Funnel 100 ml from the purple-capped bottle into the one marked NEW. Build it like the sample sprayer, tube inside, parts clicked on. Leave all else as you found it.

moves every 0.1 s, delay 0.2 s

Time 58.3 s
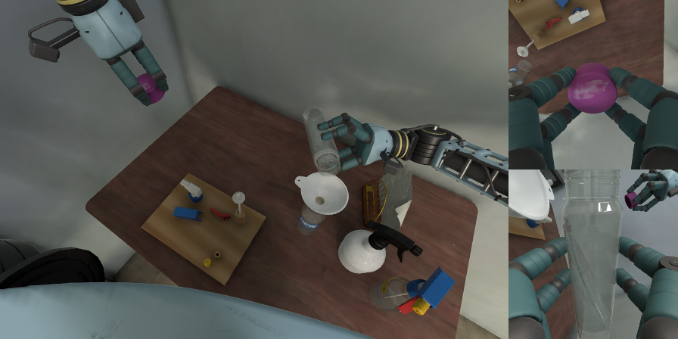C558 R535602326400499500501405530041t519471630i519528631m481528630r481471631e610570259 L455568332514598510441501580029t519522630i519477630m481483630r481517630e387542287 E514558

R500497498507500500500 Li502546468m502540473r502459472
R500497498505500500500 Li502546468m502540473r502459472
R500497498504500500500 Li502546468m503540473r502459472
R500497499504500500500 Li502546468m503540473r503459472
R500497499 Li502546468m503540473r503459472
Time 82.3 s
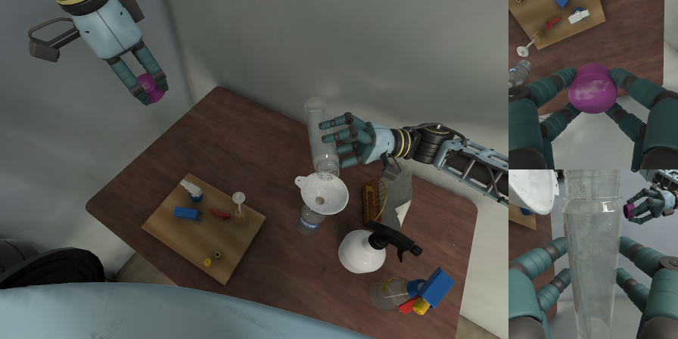C558 R535600326400499500501400510041t519471630i519528631m481528630r481472631e611570258 L455568332514598510441500580029t519522630i519477630m481483630r481517630e387542287 E514558

Li506546465m507540474r507460473
Li506546465m507540474r507460473
Li506546465m507540474r507460473
Li506546465m507540474r507460473
Li506546465m507540474r507460473
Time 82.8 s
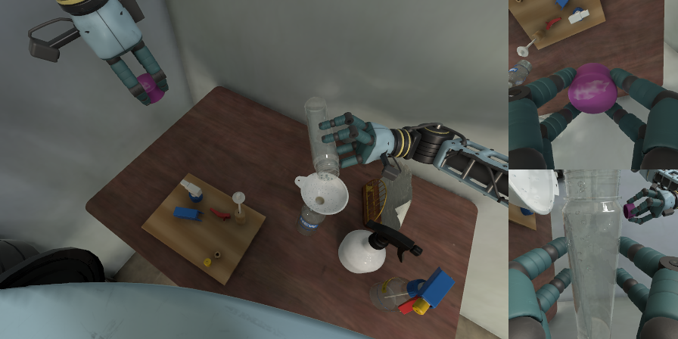C558 R535600326400499500501400510041t519471630i519528631m481528630r481472631e611570258 L455568332514598510441500580029t518522630i519477630m481482630r481517630e387542287 E514558

Li506546465m507540474r507460473
Li506546465m507540474r507460473
Li506546465m507540474r507460473
Li506546465m507540474r507460473
Li506546465m507540474r507460473
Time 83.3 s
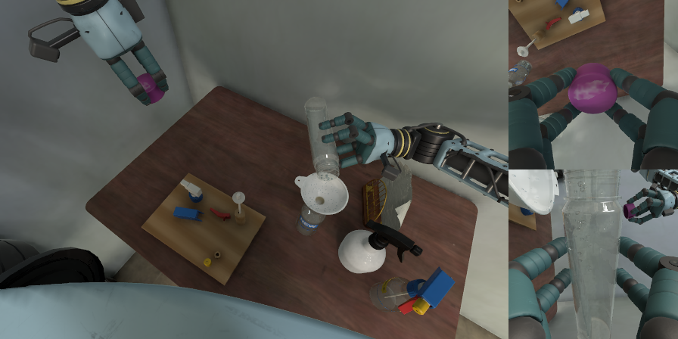C558 R535600326400499500501400510041t519471630i519528631m481528630r481472631e611570258 L455568332514598510441500580029t518522630i519477630m481482630r481517630e387542287 E514558

Li506546465m507540474r507460473
Li506546465m507540474r507460473
Li506546465m507540474r507460473
Li506546465m507540474r507460473
Li506546465m507540474r507460473
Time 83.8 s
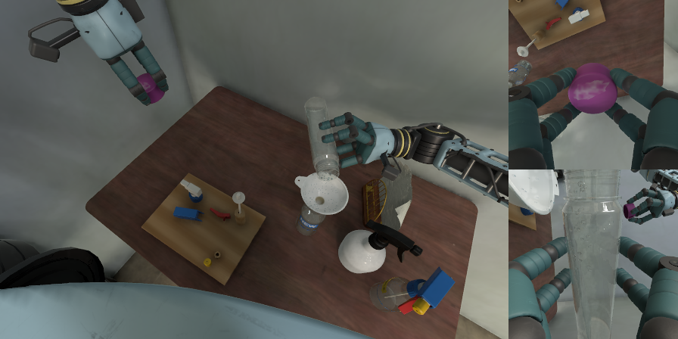C558 R535600326400499500501400510041t519471630i519528631m481528630r481472631e611570258 L455568332514598510441500580029t518522630i519477630m481482630r481517630e387542287 E514558

Li506546465m507540474r507460473
Li506546465m507540474r507460473
Li506546465m507540474r507460473
Li506546465m507540474r507460473
Li506546465m507540474r507460473
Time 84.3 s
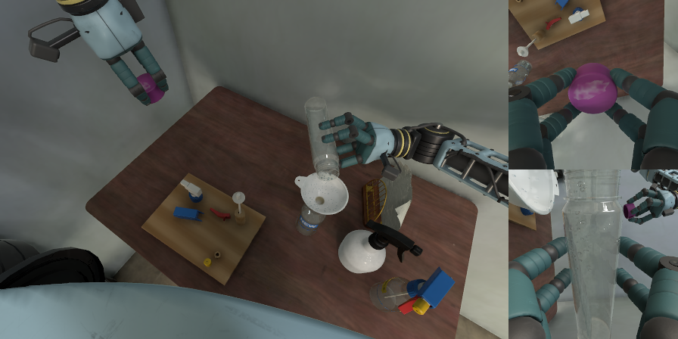C558 R535600326400499500501400510041t519471630i519528631m481528630r481472631e611570258 L455568332514598510441500580029t518522630i519477630m481482630r481517630e387542287 E514558

Li506546465m507540474r507460473
Li506546465m507540474r507460473
Li506546465m507540474r507460473
Li506546465m507540474r507460473
Li506546465m507540474r507460473
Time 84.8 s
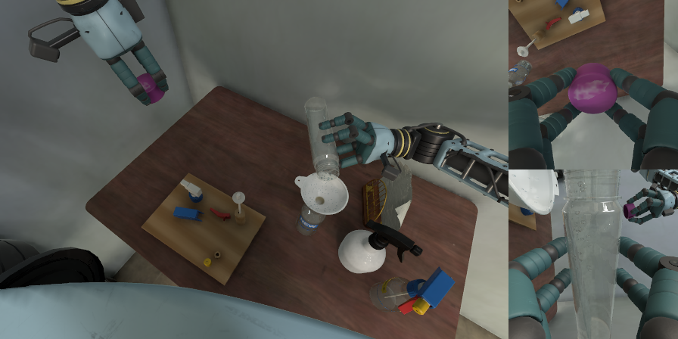C558 R535600326400499500501400510041t519471630i519528631m481528630r481472631e611570258 L455568332514598510441500580029t518522630i519477630m481482630r481517630e387542287 E514558

Li506546465m507540474r507460473
Li506546465m507540474r507460473
Li506546465m507540474r507460473
Li506546465m507540474r507460473
Li506546465m507540474r507460473
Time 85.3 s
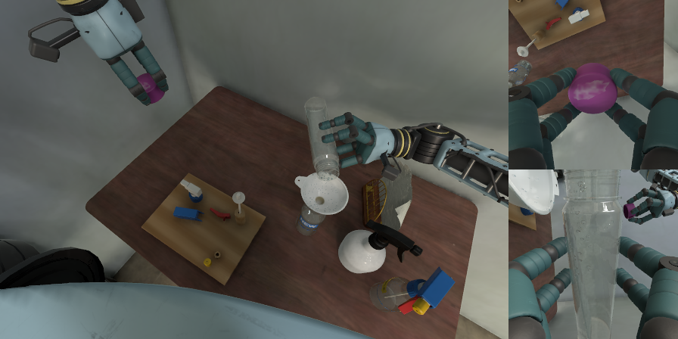C558 R535600326400499500501400510041t519471630i519528631m481528630r481472631e611570258 L455568332514598510441500580029t518522630i519477630m481482630r481517630e387542287 E514558

Li506546465m507540474r507460473
Li506546465m507540474r507460473
Li506546465m507540474r507460473
Li506546465m507540474r507460473
Li506546465m507540474r507460473
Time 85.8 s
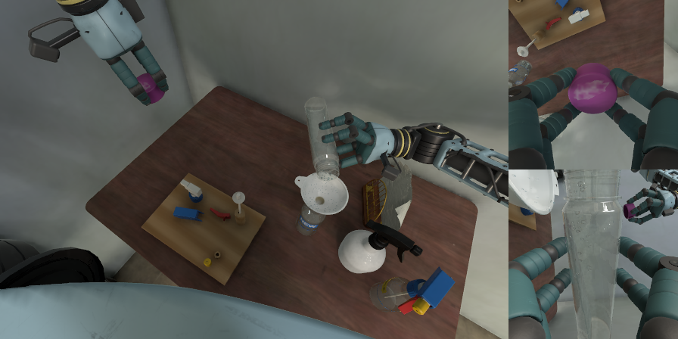C558 R535600326400499500501400510041t519471630i519528631m481528630r481472631e611570258 L455568332514598510441500580029t518522630i519477630m481482630r481517630e387542287 E514558

Li506546465m507540474r507460473
Li506546465m507540474r507460473
Li506546465m507540474r507460473
Li506546465m507540474r507460473
Li506546465m507540474r507460473
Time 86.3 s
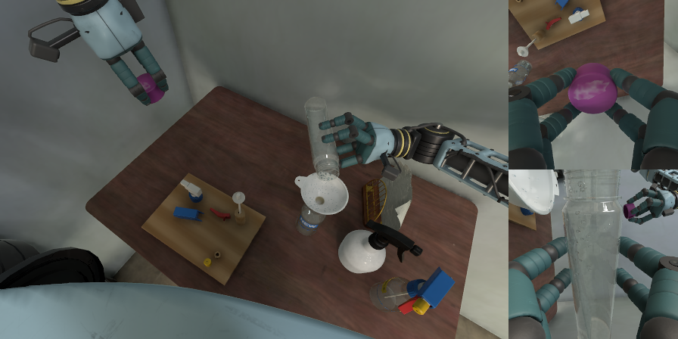C558 R535600326400499500501400510041t519471630i519528631m481528630r481472631e611570258 L455568332514598510441500580029t518522630i519477630m481482630r481517630e387542287 E514558

Li506546465m507540474r507460473
Li506546465m507540474r507460473
Li506546465m507540474r507460473
Li506546465m507540474r507460473
Li506546465m507540474r507460473
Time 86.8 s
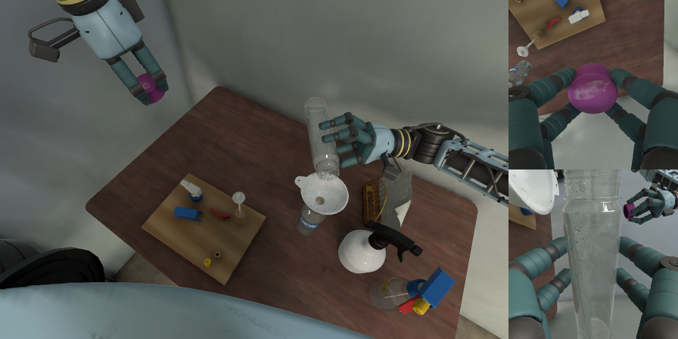C558 R535600326400499500501400510041t519471630i519528631m481528630r481472631e611570258 L455568332514598510441500580029t518522630i519477630m481482630r481517630e387542287 E514558

Li506546465m507540474r507460473
Li506546465m507540474r507460473
Li506546465m507540474r507460473
Li506546465m507540474r507460473
Li506546465m507540474r507460473
